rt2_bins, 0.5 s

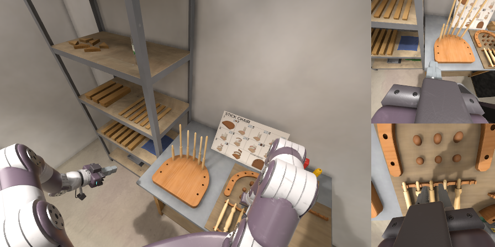R 276 -400 867, 11 -10 -99, -61 -79 1, 28. L 510 223 1074, 50 -65 -57, -81 -59 -3, 0. Base. Camera 23 -18 1774, 71 -16 -69, -22 -98 0

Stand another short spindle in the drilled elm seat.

0 95 124 111 146 146 108 179 128 128 128 128 128 128 254 128 128 128
